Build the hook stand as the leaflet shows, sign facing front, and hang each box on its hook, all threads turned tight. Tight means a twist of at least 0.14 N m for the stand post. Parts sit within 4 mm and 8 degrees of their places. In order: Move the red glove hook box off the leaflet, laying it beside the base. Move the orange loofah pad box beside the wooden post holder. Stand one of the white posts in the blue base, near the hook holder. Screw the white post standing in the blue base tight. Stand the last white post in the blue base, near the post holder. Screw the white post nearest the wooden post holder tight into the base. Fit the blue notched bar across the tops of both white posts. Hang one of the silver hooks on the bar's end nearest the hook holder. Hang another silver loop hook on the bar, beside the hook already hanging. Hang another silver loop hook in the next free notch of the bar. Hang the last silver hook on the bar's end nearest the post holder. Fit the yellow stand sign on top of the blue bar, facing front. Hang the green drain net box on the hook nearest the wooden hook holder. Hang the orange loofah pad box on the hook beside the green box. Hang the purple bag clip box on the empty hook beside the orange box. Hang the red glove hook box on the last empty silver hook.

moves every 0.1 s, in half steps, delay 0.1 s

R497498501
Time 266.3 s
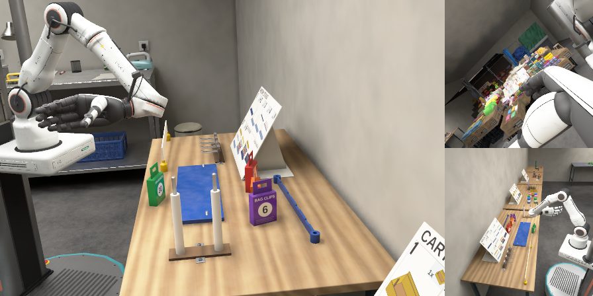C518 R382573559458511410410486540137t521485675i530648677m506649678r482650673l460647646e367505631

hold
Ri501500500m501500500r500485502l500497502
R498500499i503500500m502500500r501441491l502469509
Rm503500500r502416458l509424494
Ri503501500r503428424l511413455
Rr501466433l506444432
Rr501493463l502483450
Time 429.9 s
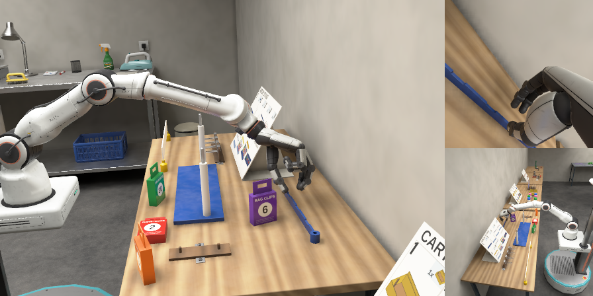C518 R545639569513593466599491513028t521542677i534591678m509591678r486557594l470555585e404557586

hold
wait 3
R499498497
hold
hold
hold
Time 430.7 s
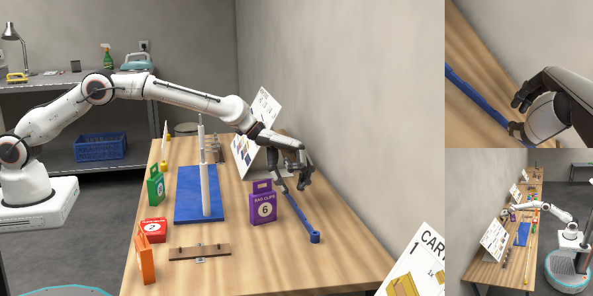C518 R546639569514593467599490513028t521542677i534591678m509591678r486557594l470555585e404557586

R497518501t500504500i500496500m500497500
R497538501t501505499i500497499m500498499
R497546501t502516496i499492498m500493498r500501497l500501497
R498534499498498499500t500501500i500499500m500501500r499500500l500500501
R498526499t500509498i499495499m500496499r500500498l500500499
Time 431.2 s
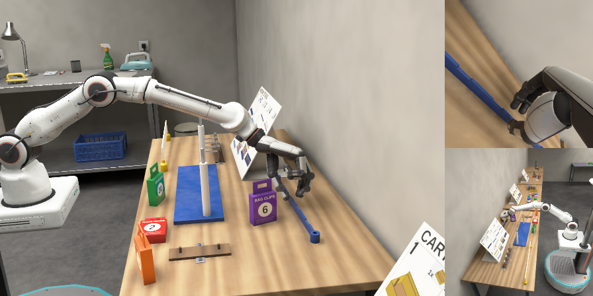C518 R546646569513593467599491513018t522548676i533587677m509588677r486557593l470556584e405559586

R498520499t499493502i501503501m500501501r500500502l500499502
R498512499t500503500i500499500m500498500r500500499l500500499
Rt499493502i501503501m500501502r500500502l500500501
Rr500500501
hold
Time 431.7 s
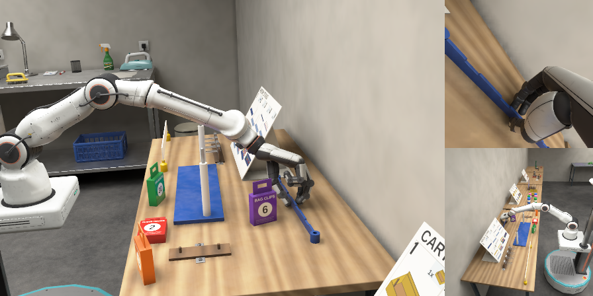C518 R546651569514593466599490514016t521549676i534586678m509587678r486557593l469555584e406560586

Rt500503500i500498500m500497500
Rt500506500i500496500m500494499
Ri500495500
Rt500505500i500495500m500495500
Rt500505500i500495500m500496500
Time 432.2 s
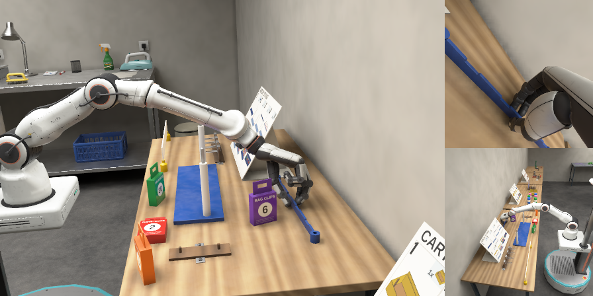C518 R546651569514593466599490514009t521552677i534582678m509581677r486557594l469555585e406560586

Ri500495500m500496500
Rt500502500i500495500m501500500
Ri499499499m500499499
Rt502515494i498494497m500493496r500500498l501500498
Rt503529488i497488494m499486493r500500496l501501496
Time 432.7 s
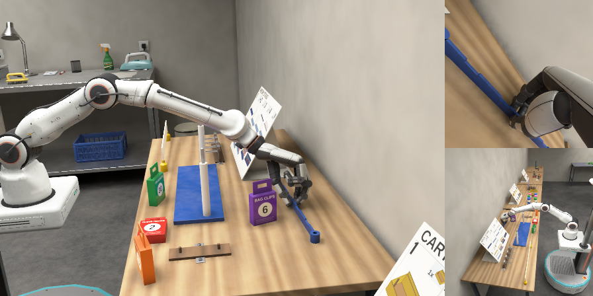C518 R546650569514593466599490514004t521554677i534578678m509580678r486557594l469555585e406560586

R498494499t505538483i496482493m498482491r500500496
R498472499t504536484r500500496l501501496
R496444499r500500496l501501497
R487414494r500500496l501501497
R476400490r500501496l500501497
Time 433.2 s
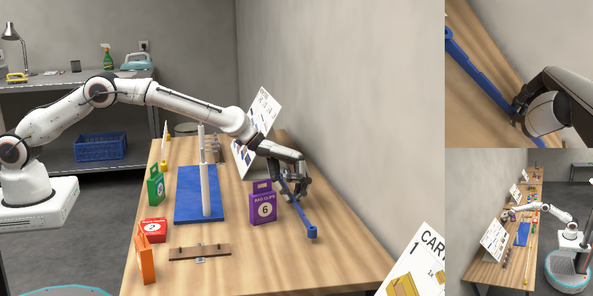C518 R545643568514593466599490514000t521557676i533578678m507577677r486557587l470557579e403556586

R461396489500498500500r500501496l500501497
R451400494501496503500
R442402502501496503500m501484492r499501496l500501497
R439408513501496503500
R435414524501496504500
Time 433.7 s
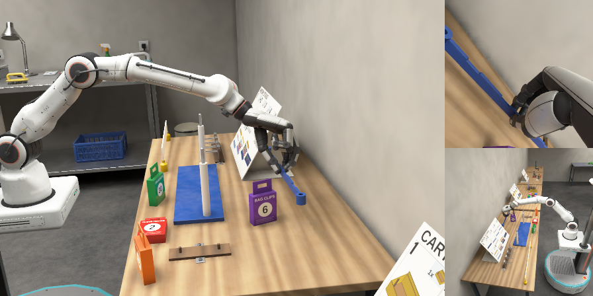C518 R535620567515593467598490517000t521557676i533577678m507578677r486558583l470558575e392541585

R433418530r500502498l500501498
R430422538
R430426546
R428430551501502503500
R424440555501504504500
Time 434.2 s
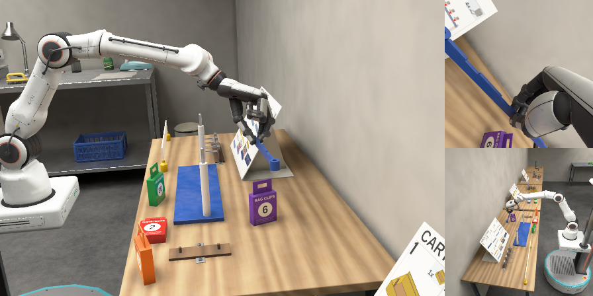C518 R515597576515593467598491519000t521557676i533577678m510578677r486560580l469560572e369524590

R419450559499506504500
R417460563499508502500
R416472567499508502500
R416484567501508504500
R416496567501508504500
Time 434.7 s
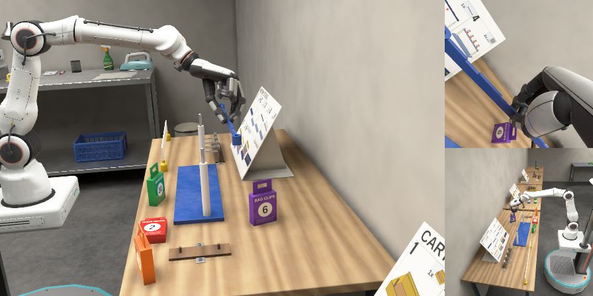C518 R496587591513593466599491513000t521557676i533577678m510578677r486560580l469560572e352517593

R419502565499506502500
R430508557499504502500
R445512543
R469518523
R489518509
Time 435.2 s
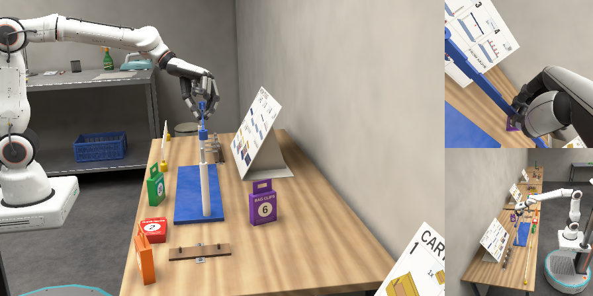C518 R475588606511593464599491509000t521557676i533577678m510578677r486560580l469560572e337514593

R497512503
R497502501501500503500
hold
hold
R499504497503498499500
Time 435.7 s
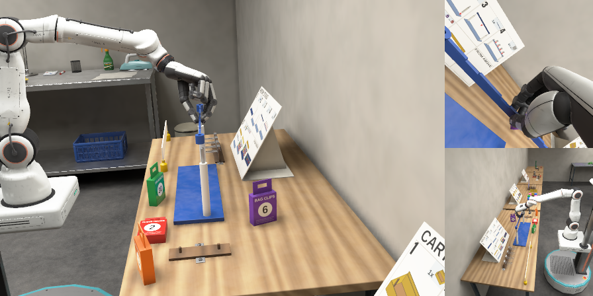C518 R475591607510593465599493509000t521557676i533577678m510578677r486560580l469560572e337515594

R499508496
R499504496501498498500
hold
R498496499
hold
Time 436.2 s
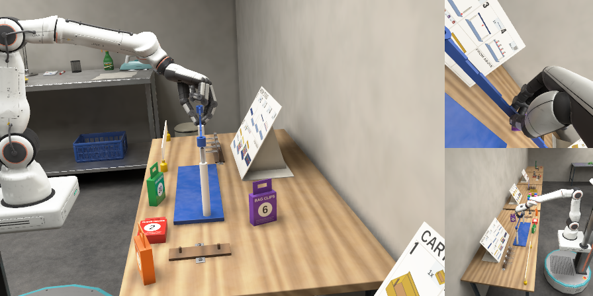C518 R475592607511593466599492510000t521557676i533577678m510578677r486560580l469560572e337514593

hold
R498500499
hold
R498502499
R499502497
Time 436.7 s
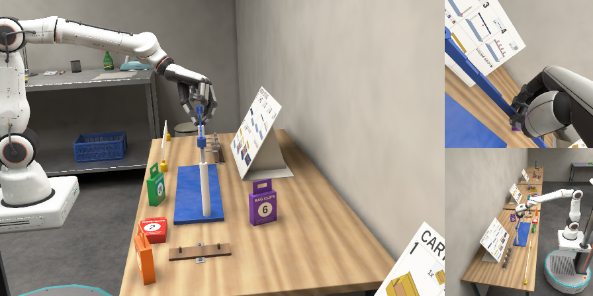C518 R475592607511593466599492510000t521557676i533577678m510578677r486560580l469560572e337515593

R499504497
R498504499
R496506499
R496506499
hold
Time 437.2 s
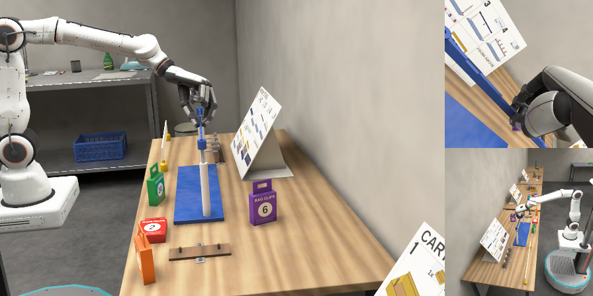C518 R475595606511593466599492510000t521557676i533577678m510578677r486560580l469560572e337515593

hold
hold
R498514499
R498530499
R500538500
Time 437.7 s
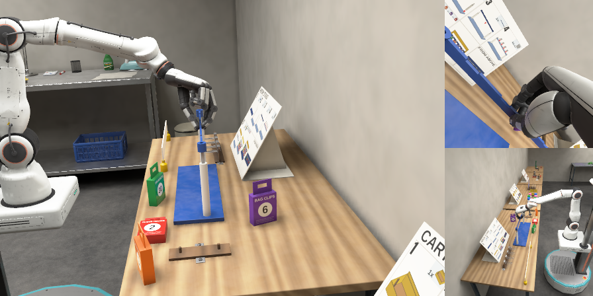C518 R475597606511593466599492510000t521557676i533577678m510578677r486560580l469560572e337515594

R500534500
R498528499
R498520499
R498508499
hold
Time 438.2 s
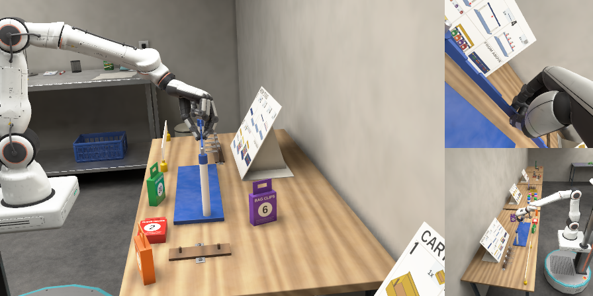C518 R475605606511593466599492510000t521557676i533577678m510578677r486560580l469560572e340515594

R498500499
hold
Rt504527489i498488495m498487494
Rt501509497i499496498m499496498
Rt500499500i500501500m500501500
R498502499t500499500
Rt500498500i500502500m501502500
Rt500498500i500502500m500502500
R499498497t500494500i500506500m500505500r500499502l500499502
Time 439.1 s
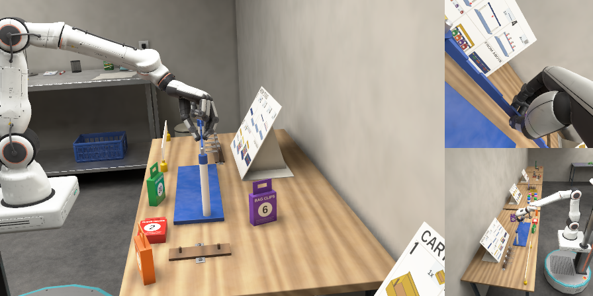C518 R475606607511593466599492510006t521553676i533580678m510581678r486560580l469560572e340515594

Rt500489500i500511500m499510500r500496504
Ri500509500r500498509l501497507
Ri500505500r500499506l502496506
Rr500500505l501498507
Rr500500503l500500504
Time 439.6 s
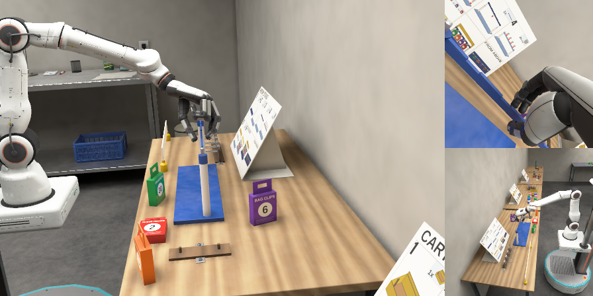C518 R475605606511593466599492510026t521543676i533590678m509590678r486557588l470556579e340515594

R498494499r500500503l500501504
R499476504r500500503l500500503
R504456514r500500503
R512454544503500499500r500500503l501499501
R521468575504500499500
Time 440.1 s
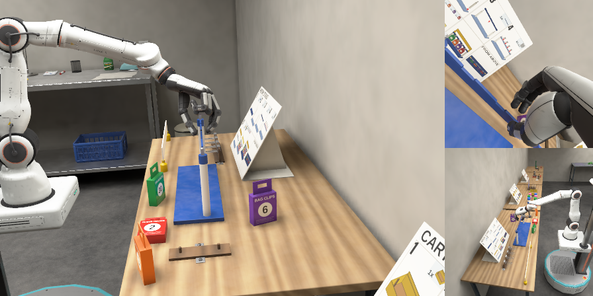C518 R476598611512594467599491510027t521543676i533590678m509591678r486557593l469556584e340515595

R525476595506500500500
R527476602506500500500
R526476604506498500500
R527480602508498501500
R524486603511498499500
